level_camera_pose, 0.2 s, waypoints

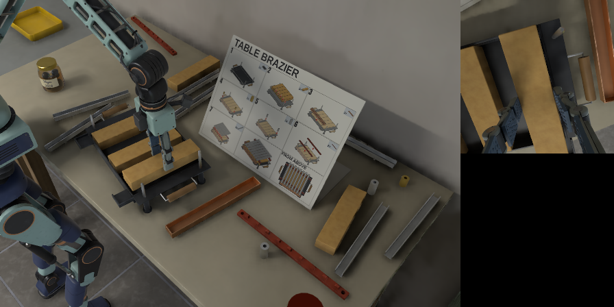R -177 849 798, 0 100 0, 59 0 -81, 53. Base. Camera 963, 0 72 69, 100 -1 0
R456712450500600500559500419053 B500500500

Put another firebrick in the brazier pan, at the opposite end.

R456712450500600500559500419041
